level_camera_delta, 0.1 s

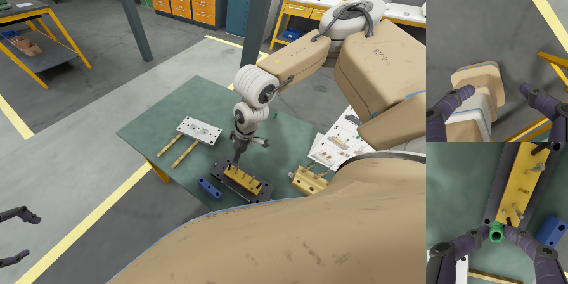R 97 498 271, 0 100 1, -35 1 -94, 13, tips 0 -16 146, 0 14 146. L -492 461 6, 0 100 0, -25 0 97, 58, tips 0 38 145, 0 -37 146. Base. Head -24 56. Camera 632, 0 83 56, 100 0 0

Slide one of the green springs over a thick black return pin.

R478497485499499501487t500504499i500493498 L500500500t500500500i500500500 B500500500
